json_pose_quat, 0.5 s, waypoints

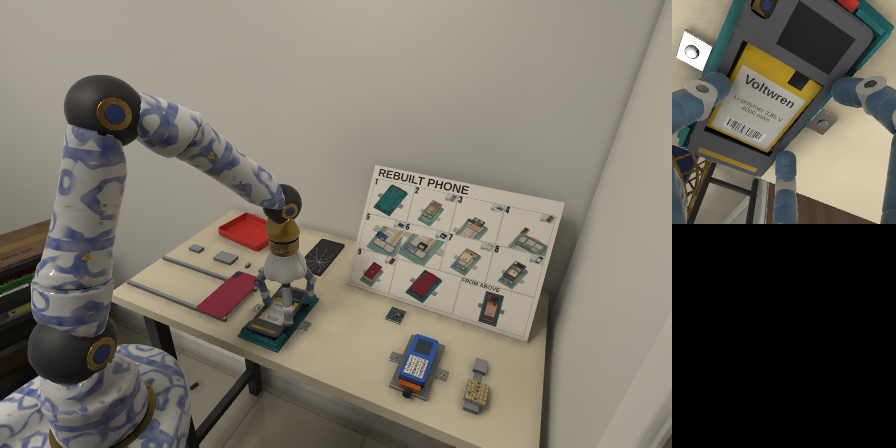R 385 -196 858, 0 0 -100, -11 -99 0, 77, tips 0 -49 146, 38 24 146, -38 24 146. Base. Camera -260 -488 1479, 83 24 -51, 28 -96 2
{"arm": {"position": [0.385, -0.196, 0.858], "rotation": [0.001, -0.998, 0.056, 0.002], "gripper": 0.077, "thumb": [0.000, -0.049, 0.146], "index": [0.038, 0.024, 0.146], "middle": [-0.038, 0.024, 0.146]}, "base": [0.000, 0.000, 0.000]}

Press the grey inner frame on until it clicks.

{"arm": {"position": [0.385, -0.196, 0.857], "rotation": [0.003, -0.997, 0.076, 0.001], "gripper": 0.074, "thumb": [0.000, -0.047, 0.147], "index": [0.037, 0.021, 0.146], "middle": [-0.037, 0.021, 0.146]}}
